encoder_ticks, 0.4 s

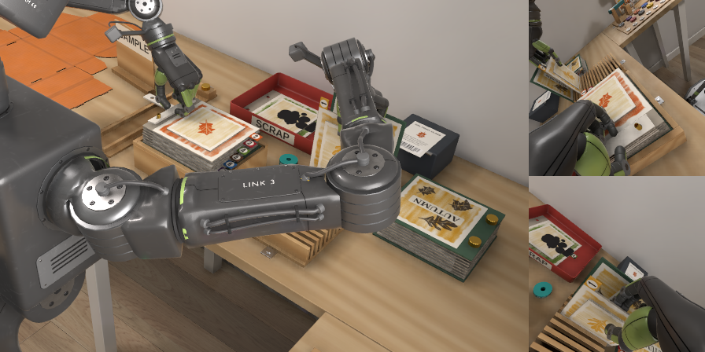R joints 109 55 -101 95 77 -66 45, 568 -280 944, -2 2 -100, 100 -1 -2, 14, tips 15 32 124, 24 62 125, 7 60 126, -10 40 66, -21 39 60. L joints 103 36 -105 90 128 -59 -49, 469 74 883, -4 3 -100, 5 100 3, 8, tips 19 -30 108, 18 -61 108, 7 -45 63, -11 -43 56, -22 -42 51. Torso joints 302. Base. Camera -381 -716 1632, 66 43 -62, 59 -80 7
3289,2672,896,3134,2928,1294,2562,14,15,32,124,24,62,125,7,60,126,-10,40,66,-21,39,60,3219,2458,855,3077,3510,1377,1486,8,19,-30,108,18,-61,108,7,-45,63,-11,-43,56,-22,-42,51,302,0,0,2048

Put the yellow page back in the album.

3289,2672,896,3134,2928,1294,2562,1,15,39,124,24,56,125,6,51,126,-10,40,67,-21,39,60,3218,2458,855,3077,3510,1377,1485,18,18,-23,107,17,-71,107,7,-44,68,-11,-43,59,-22,-40,55,302,0,0,2048
